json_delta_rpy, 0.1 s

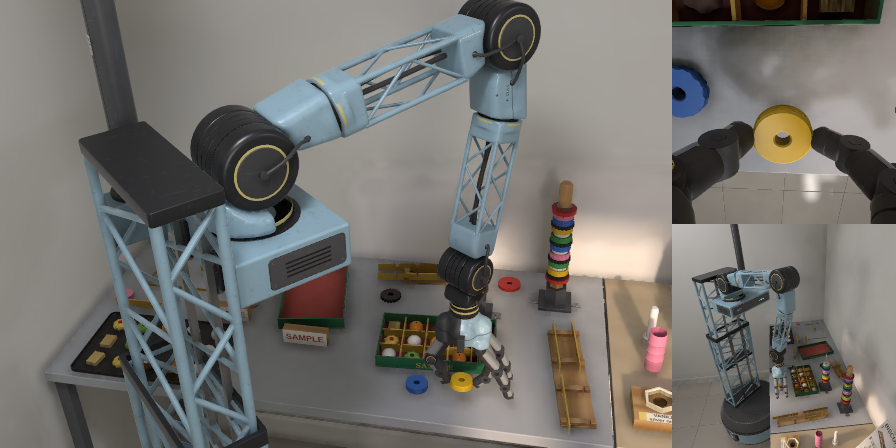R 476 -55 824, 0 0 -100, 69 -72 0, 44, tips 0 -36 175, 30 95 176, 0 31 178, -30 99 175. Base. Camera -409 -1048 2009, 44 74 -51, 84 -54 -6

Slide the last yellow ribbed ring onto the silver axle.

{"arm": {"position": {"x": 1.3, "y": 1.7, "z": 4.9}, "grip": 0.19}}
